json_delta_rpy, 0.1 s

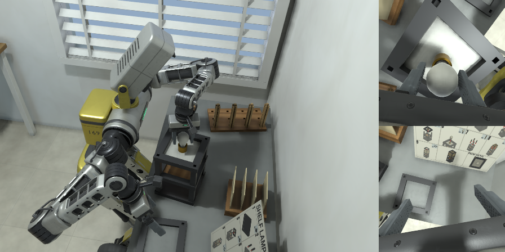R 249 -419 332, 50 0 -87, 43 -87 25, 110. L 277 -55 296, 0 -1 -100, -96 -28 0, 56. Base. Camera 381 -923 1245, -7 71 -70, 99 14 5

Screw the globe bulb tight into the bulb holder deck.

{"left": {"rotation": {"roll": 0.0, "pitch": 0.0, "yaw": 5.4}}}
